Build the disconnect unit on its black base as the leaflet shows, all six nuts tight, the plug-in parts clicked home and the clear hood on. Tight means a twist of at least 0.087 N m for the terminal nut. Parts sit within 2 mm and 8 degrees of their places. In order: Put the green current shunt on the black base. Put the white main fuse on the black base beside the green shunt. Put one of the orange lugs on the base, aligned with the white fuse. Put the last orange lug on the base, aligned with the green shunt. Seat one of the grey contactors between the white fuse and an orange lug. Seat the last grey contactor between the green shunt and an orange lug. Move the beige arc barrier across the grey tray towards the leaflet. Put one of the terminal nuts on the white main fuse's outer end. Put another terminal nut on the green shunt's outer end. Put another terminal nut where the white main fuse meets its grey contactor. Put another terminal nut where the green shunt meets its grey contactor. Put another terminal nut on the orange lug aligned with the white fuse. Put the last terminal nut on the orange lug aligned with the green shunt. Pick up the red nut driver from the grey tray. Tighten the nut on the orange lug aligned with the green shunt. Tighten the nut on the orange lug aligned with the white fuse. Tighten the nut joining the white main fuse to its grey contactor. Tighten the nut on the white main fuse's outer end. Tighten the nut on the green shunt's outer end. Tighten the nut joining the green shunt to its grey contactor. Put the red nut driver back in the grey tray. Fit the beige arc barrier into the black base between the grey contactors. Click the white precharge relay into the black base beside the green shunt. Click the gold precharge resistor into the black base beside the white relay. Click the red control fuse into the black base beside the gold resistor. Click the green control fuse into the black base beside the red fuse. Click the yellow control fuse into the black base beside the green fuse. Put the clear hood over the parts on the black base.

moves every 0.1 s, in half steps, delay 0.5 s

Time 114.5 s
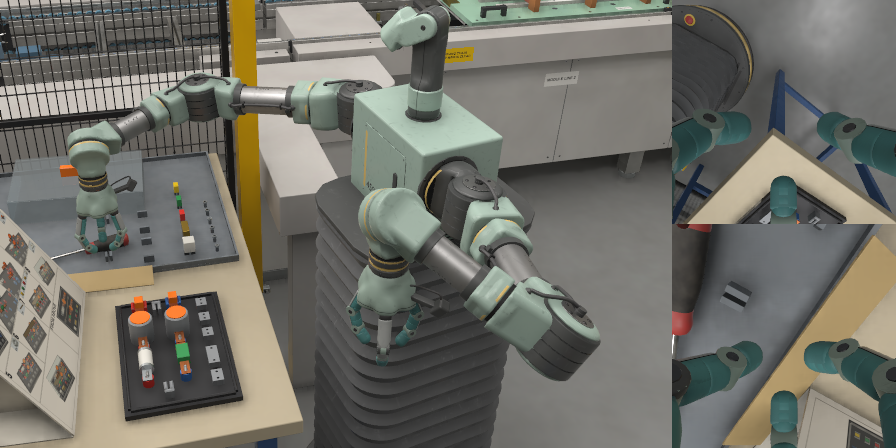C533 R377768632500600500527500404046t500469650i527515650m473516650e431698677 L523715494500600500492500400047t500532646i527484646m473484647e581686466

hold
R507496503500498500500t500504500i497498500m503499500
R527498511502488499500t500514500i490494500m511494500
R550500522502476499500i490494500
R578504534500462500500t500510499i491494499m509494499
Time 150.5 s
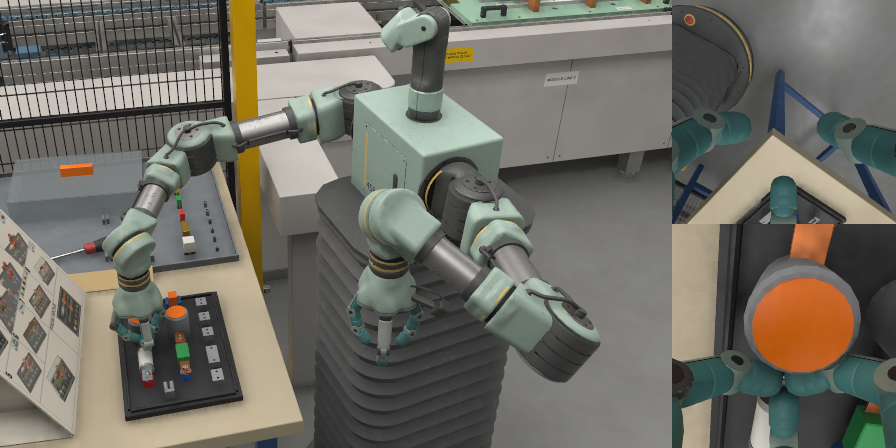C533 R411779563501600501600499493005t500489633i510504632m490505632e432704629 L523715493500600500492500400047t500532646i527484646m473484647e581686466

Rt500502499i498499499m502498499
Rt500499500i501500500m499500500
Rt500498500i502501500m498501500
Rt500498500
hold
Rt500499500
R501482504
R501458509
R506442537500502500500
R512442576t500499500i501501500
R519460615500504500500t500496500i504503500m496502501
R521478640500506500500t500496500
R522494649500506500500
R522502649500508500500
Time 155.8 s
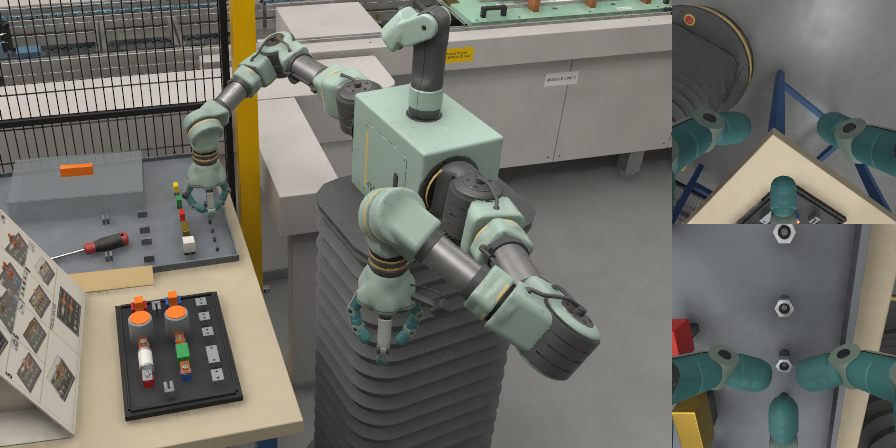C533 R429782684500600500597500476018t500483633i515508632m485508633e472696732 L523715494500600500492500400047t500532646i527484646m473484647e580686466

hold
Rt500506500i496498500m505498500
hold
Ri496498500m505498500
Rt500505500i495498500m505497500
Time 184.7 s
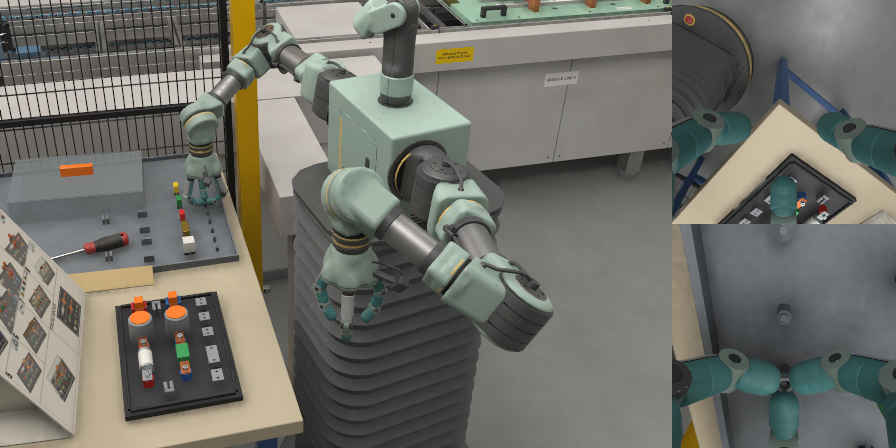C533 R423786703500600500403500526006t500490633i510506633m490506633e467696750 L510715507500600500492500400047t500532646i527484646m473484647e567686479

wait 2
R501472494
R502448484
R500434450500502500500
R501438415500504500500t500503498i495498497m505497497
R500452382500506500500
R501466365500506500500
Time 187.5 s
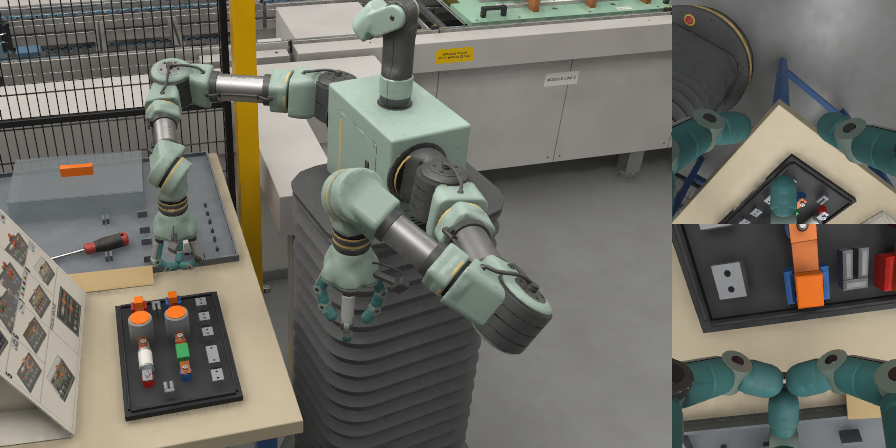C533 R422768605500600500408500539004t500490632i509505632m490505632e415692670 L510715507500600500492500400047t500532646i527484646m473484647e567686479

hold
R501500502498500501500
hold
R503498501
hold
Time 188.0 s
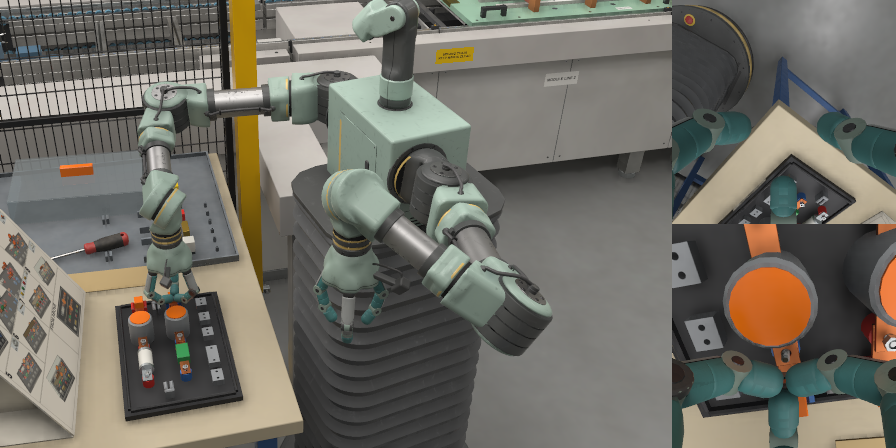C533 R423775589501600501409500542004t500490632i509505632m490505632e416697657 L510716507500600500492500400047t500532646i527484646m473484647e567686479

hold
R501498504
R501500504
R501502504
R502506503
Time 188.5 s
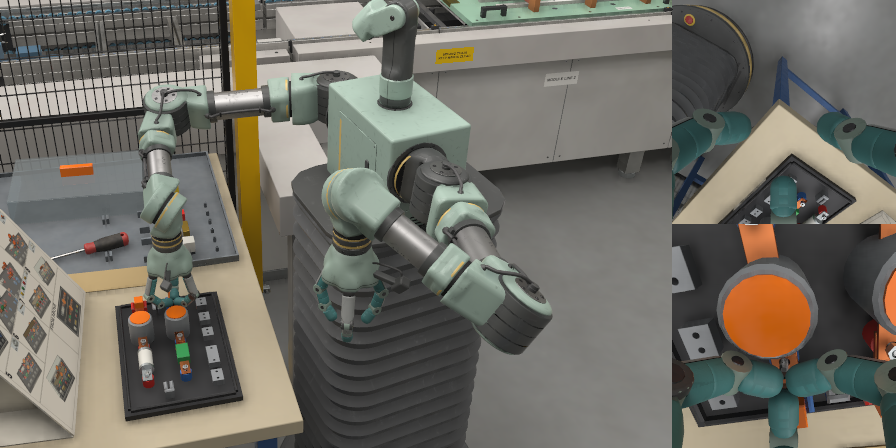C533 R423775589500600500409500542004t500490632i509505632m490505632e416697657 L510715507500600500492500400047t500532646i527484646m473484647e567686479

R502508503
R502508503
R501508502
R499508503
R499508503
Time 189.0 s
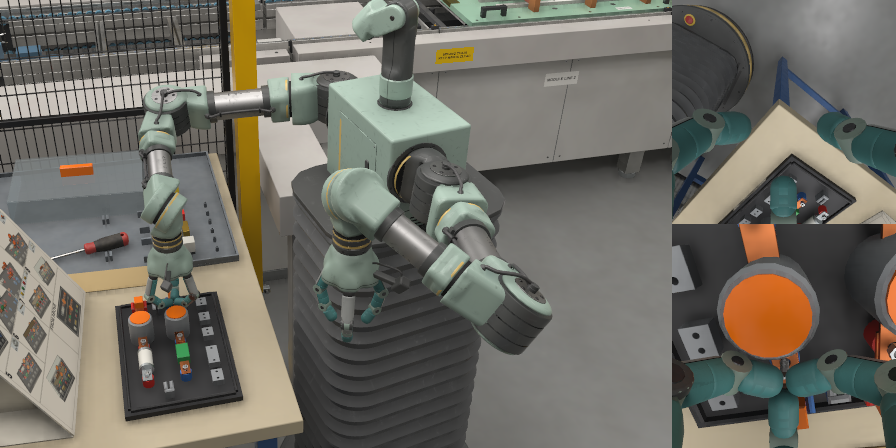C533 R423776589500600500409500542004t500490632i509505632m490505632e416698657 L510715507500600500492500400047t500532646i527484646m473484647e567686479

R499508503t500502499m506497496
R502508503
R502506503
hold
hold
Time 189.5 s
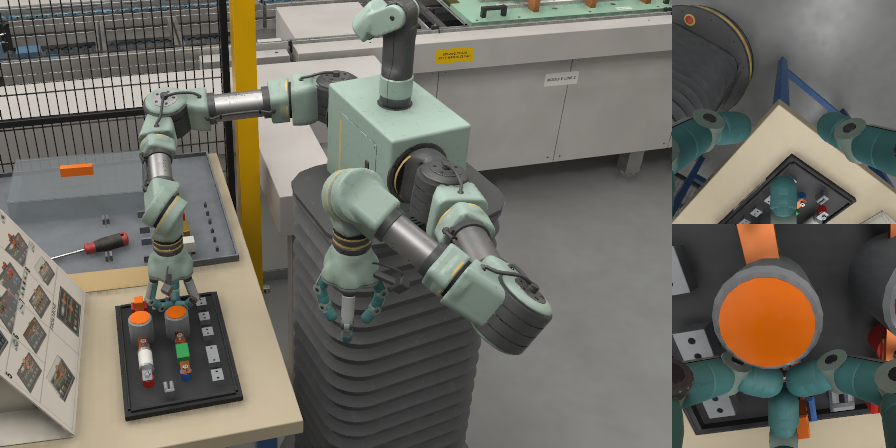C533 R422778589500600500409500542004t500490632i509505632m490505632e416699657 L510715507500600500492500400047t500532646i527484646m473484647e567686479

R501498502
hold
hold
hold
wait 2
R501498502500500500500
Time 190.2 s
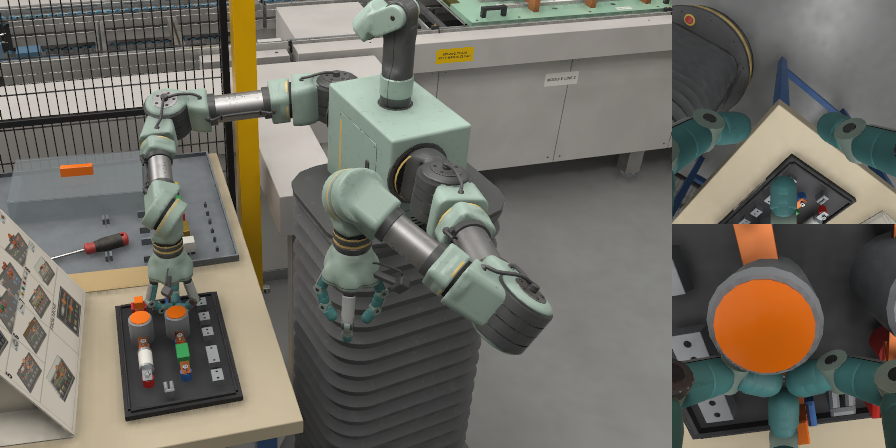C533 R422779589500600500409500542004t500490633i509505632m491505632e416699656 L510715507500600500492500400047t500532646i527484646m473484647e567686479

hold
Ri496499498m504498497
Rt500501499i499500499m501499499
Rt500499500i501500500m499500500
Rt500497500i502501500m498501500
hold
Ri502501500
R501494504m499501500
R501482504m499501500
R502466503
R502446503
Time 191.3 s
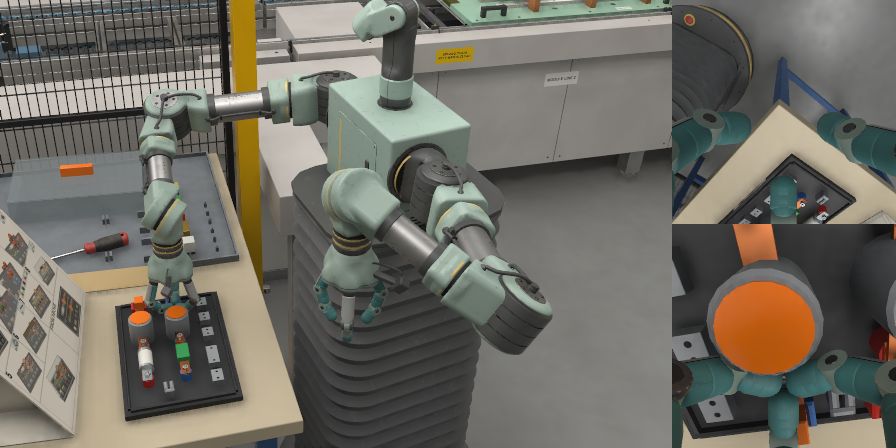C533 R422779589500600501409500542006t500489633i509505632m490505632e416699656 L510715507500600500492500400047t500532646i527484646m473484647e567686479

R502436503
R502436503
R502446503
hold
R501480502
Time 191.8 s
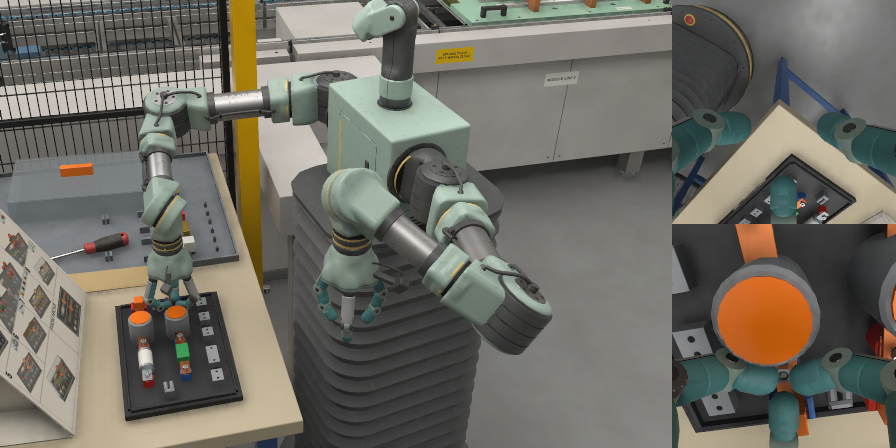C533 R422775589500600500409500542010t500487633i511506632m488507632e416697657 L510715507500600500492500400047t500532646i527484646m473484647e567686479

hold
hold
hold
hold
hold
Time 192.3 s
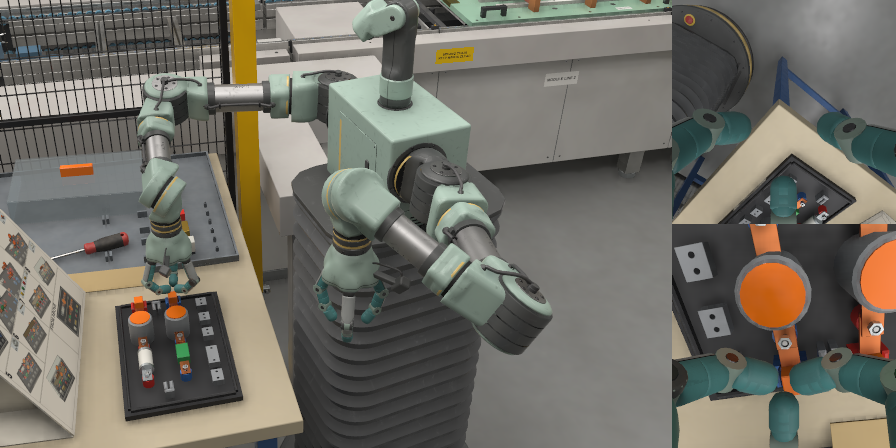C533 R423766590500600500409500541010t500487633i511506632m488507632e415691658 L510715507500600500492500400047t500532646i527484646m473484647e567686479

hold
R501498504
hold
hold
R501498504
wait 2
Rt500499501i501501501m500500501
Rt500490508i509505508m492505508
Rt500470515i528516516m473516516
Rt500450515i547527515m453527515
Rt500444506i549528506m451528506
Ri532519499m468518499
Rt500479496i518510496m482510496
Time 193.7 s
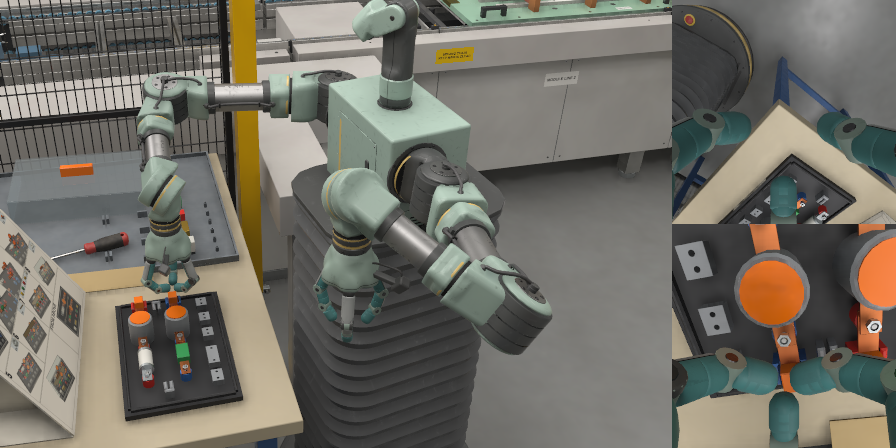C533 R422766590500600501409500542014t500485635i513508634m487508634e415691658 L510715507500600500492500400047t500532646i527484646m473484647e567686479

hold
Rt500497499
R499498506t500505501i497498500m503498500
R485500520500504500500t500517500i490494500m510494500
R466502540500510500500t500514500i490494500m510494500
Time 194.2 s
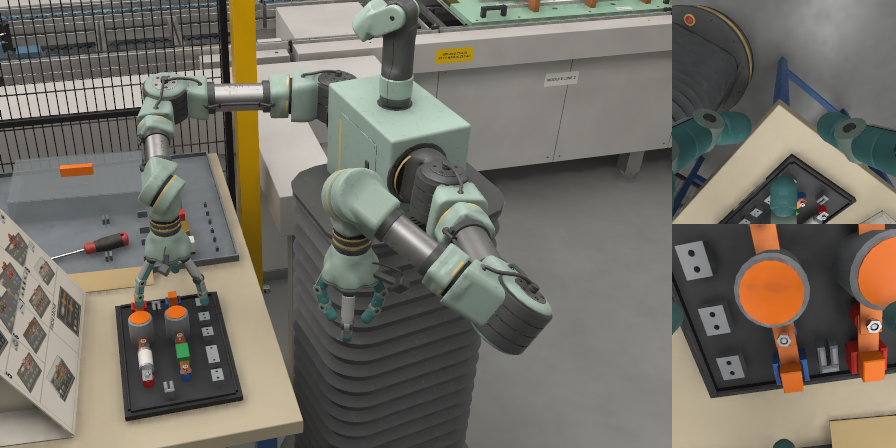C533 R422766590500600501409500542140t500421647i567539648m433539648e415691658 L510715507500600500492500400047t500532646i527484646m473484647e567686479

R444502564500516500500t500509499i491495499m509495499
R426504583499520498500t500504499i491495499m509495499
R415504596501522497500t500503500i490495500m510495500
R407504601501524497500t500504500i489494500m511494500
R405504602502526499500t500506500i489494500m511494500
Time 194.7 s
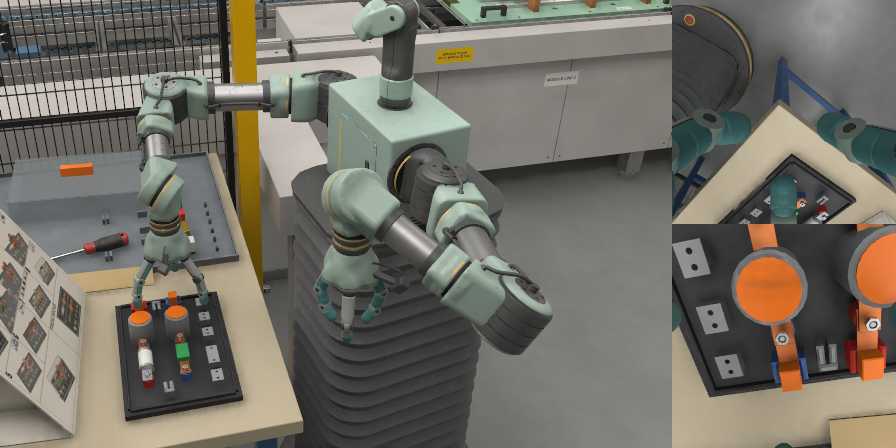C533 R421766591500600501409500542129t500429647i563536647m436536647e415691658 L510715507500600500492500400047t500532646i527484646m473484647e567686479

R405504602502526499500t500508500i490494500m510494500
R405504602502526499500t500509500i490494500m511494500
R405506602502526499500t500508500i490494500m510494500
R405506602502526499500t500508500i490494500m510494500
R406506604502526499500t500508500i490494500m510494500
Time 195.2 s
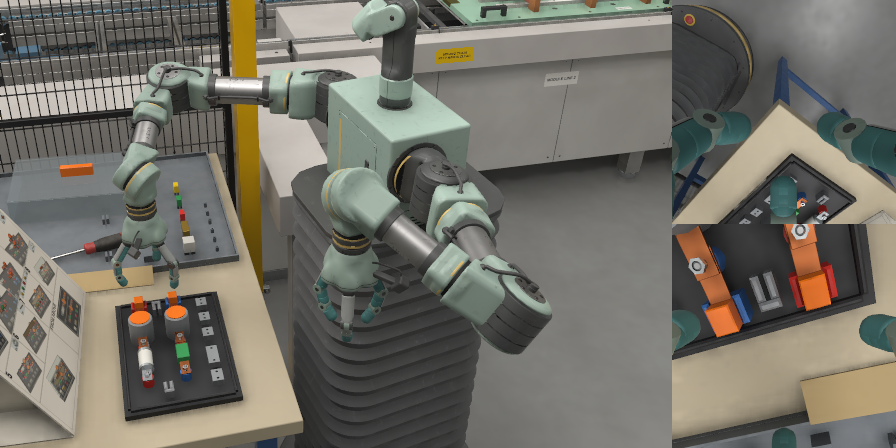C533 R404767609502600501417501556098t500438647i547527647m453527646e415691676 L510715507500600500492500400047t500532646i527484646m473484647e567686479

R406506604502526499500t500512500i496498500m504498500
R406506604502526499500t500512500i496498500m504498500
R407508601503524501500t500512500i497498500m503498500
R412512598503524501500t500501499i496498499m504498499
R424520585503520501500t500503499i491495498m509495498
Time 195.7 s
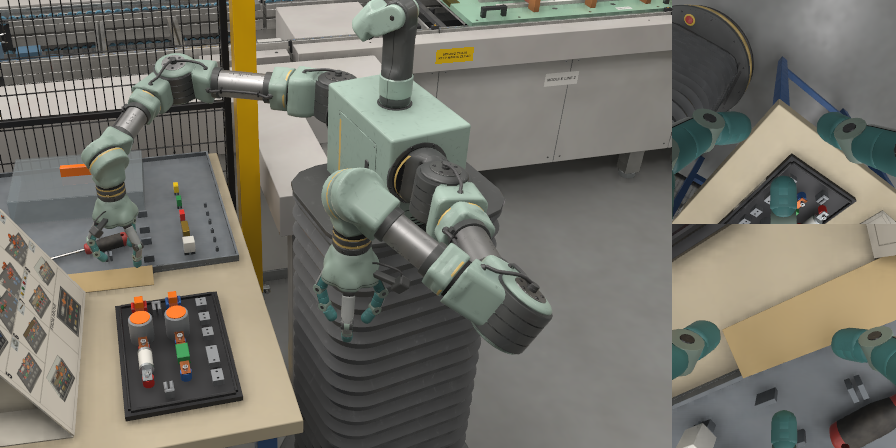C533 R385769628503600501428502570067t500451647i533519647m467519647e417691687 L510715507500600500492500400047t500532646i527484646m473484647e567686479

R441526566503516501500t500501500i499500500m500499500
R465522541500510500500t500506499i497498499m503498499
Rt500501501i503502501m496502501
Ri500499500m500500501
Rt500503500i496497499m504498499
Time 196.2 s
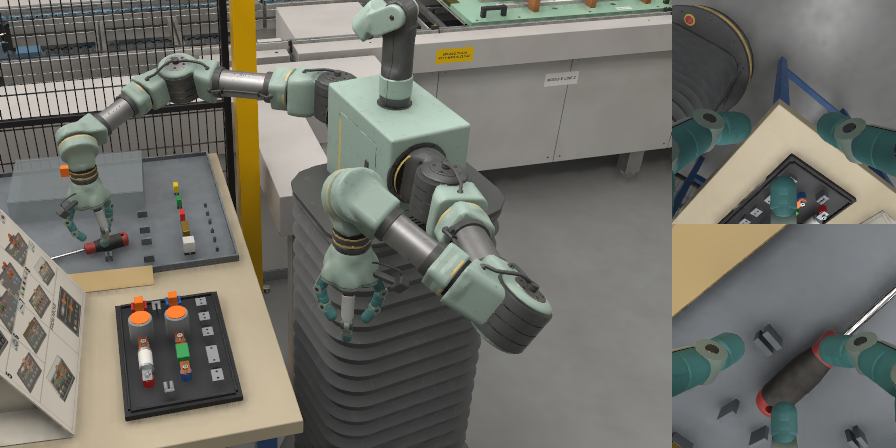C533 R367771648504600502441501581049t500463646i526515646m474515646e418694690 L510715507500600500492500400047t500532646i527484646m473484647e567686479

R504496502501500502500t500502500i502501501m499501501
Ri503502501
Rm496502501
hold
R500510500
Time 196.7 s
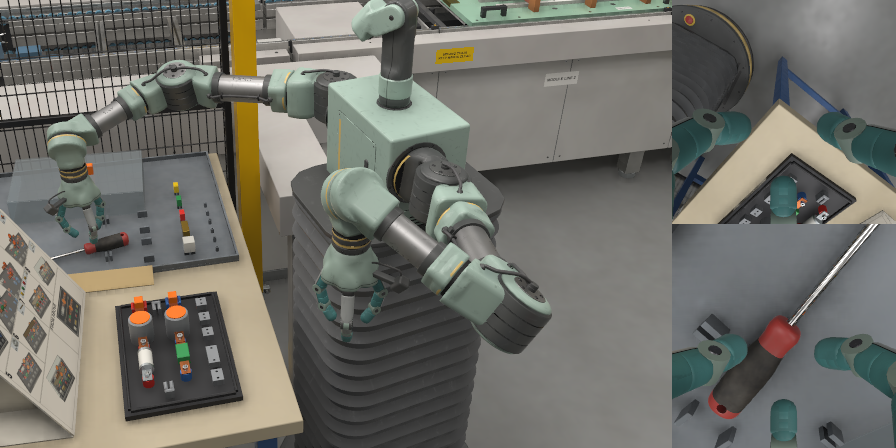C533 R362774653505600502445501583045t500466647i525514646m475514646e417696688 L510715507500600500492500400047t500532646i527484646m473484647e567686479

R501530497500498500500
R501548497500496500500
R501556497
R500546500
R503528501
hold
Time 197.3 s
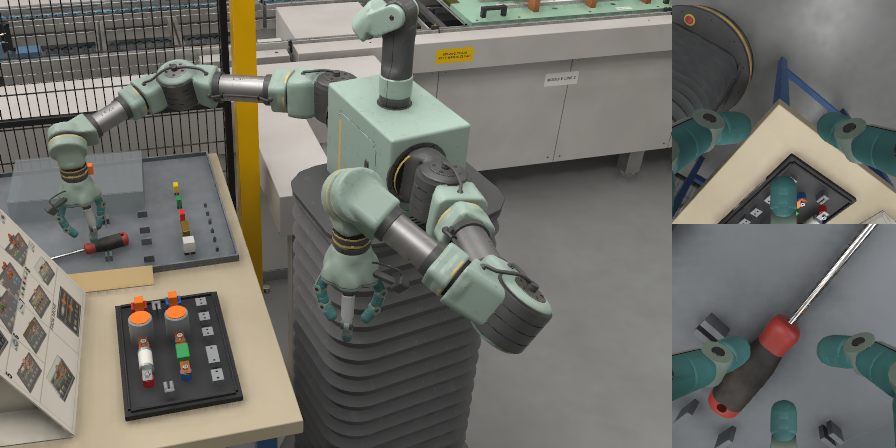C533 R362775653504600502445500583048t500468646i528516647m472516647e417697688 L510715507500600500492500400047t500532646i527484646m473484647e567686479

hold
hold
R503498501
Rt500508500i493496500m508496500
Rt500512500i489494500m511494500
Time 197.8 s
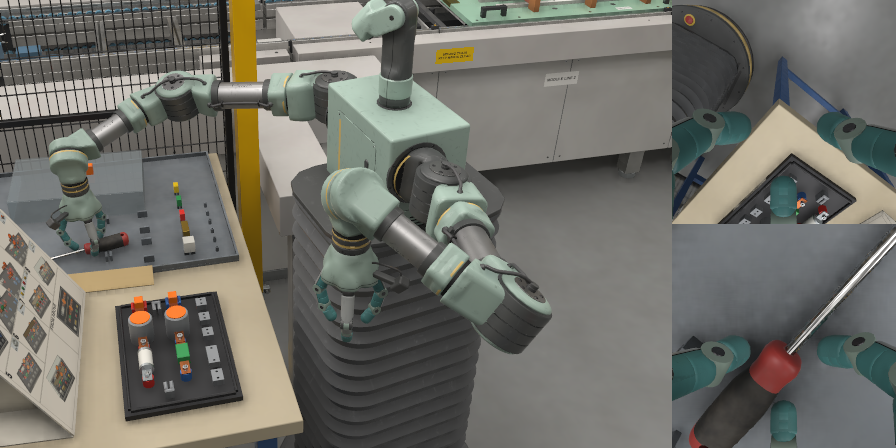C533 R362784652505600502443501582048t500468646i528516647m472516647e417702685 L510715507500600500492500400047t500532646i527484646m473484647e567686479

Rt500511500
Rt500505498i493496497m507496497
Rt500512494i485492491m517489490
Rt500517491i481489487m522486486
Rt500514493i487491492m514490492
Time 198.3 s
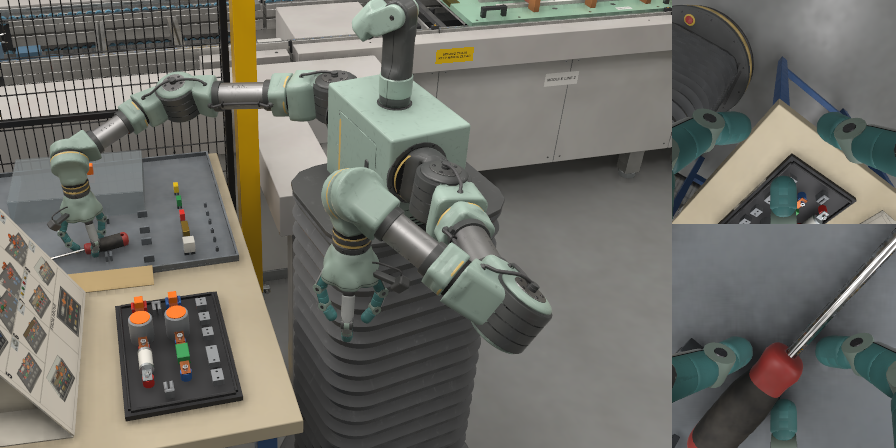C533 R362784652504600502443501582036t500474647i523513647m477513647e417702685 L510715507500600500492500400047t500532646i527484646m473484647e567686479

Rt500517493i487489493m512490494
Ri488488493
hold
hold
Ri488487492m512489493
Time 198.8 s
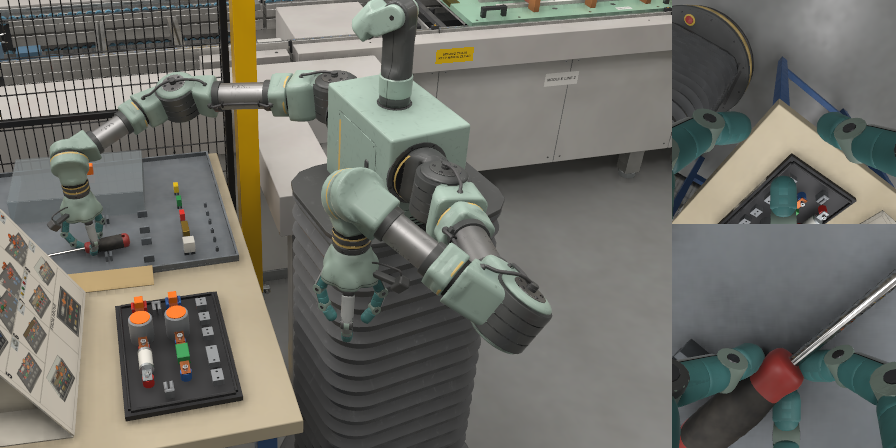C533 R362784652504600502443501582022t500478646i514510644m486510644e417702685 L510715507500600500492500400047t500532646i527484646m473484647e567686479

hold
hold
R503496501t500517492i488486492m511489493
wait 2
R503468501i489486492
R508438497499502498500
